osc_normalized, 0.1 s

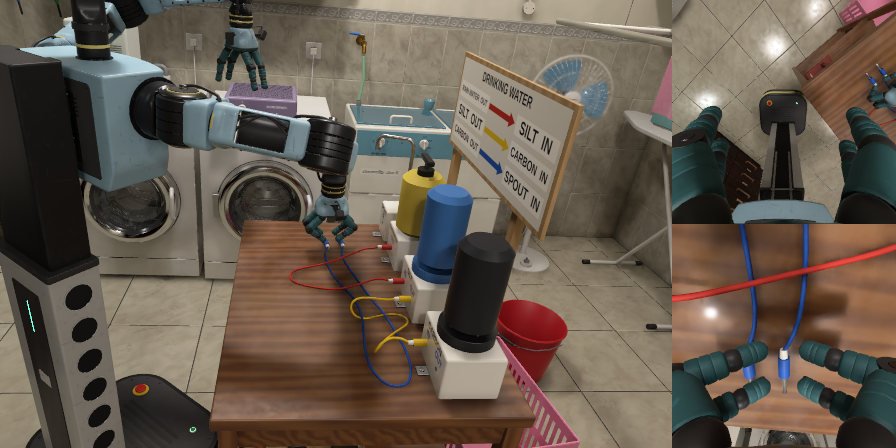R 427 -347 27, 0 0 -100, -76 65 0, 23, tips 19 -20 109, 19 19 109, -19 20 109, -19 -20 109. L 455 -6 373, 0 0 -100, 0 -100 0, 112, tips 19 66 131, 19 -66 131, -19 -66 131, -19 66 131. Base. Camera -528 -985 652, 75 49 -45, 58 -81 8

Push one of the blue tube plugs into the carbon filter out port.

[-0.003, 0.005, -0.030, -0.005, -0.004, -0.086, 0.58, 0.000, 0.000, 0.000, 0.000, 0.000, 0.000, 0.000, 0.000, 0.000, 0.000, 0.000, 0.000, 0.000, 0.000, 0.000, 0.000, 0.000, 0.000, -1.00, 0.000, 0.000, 0.000, 0.000, 0.000, 0.000, 0.000, 0.000, 0.000, 0.000, 0.000, 0.000, 0.000, 0.000, 0.000]
